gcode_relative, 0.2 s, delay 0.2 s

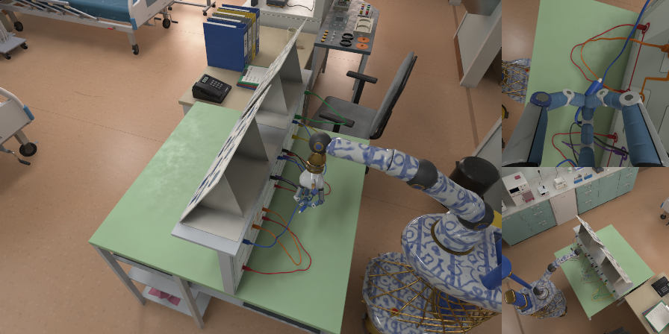R 631 189 231, -4 34 -94, 96 -24 -13, 0, tips 0 -7 133, 6 4 130, -6 8 134. Base. Camera 578 868 1185, 25 -61 -75, -93 -37 0

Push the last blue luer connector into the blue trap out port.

G91 G1 X7.9 Y-2.7 Z6.5 A0.1 B1.1 C-10.5 S2.5
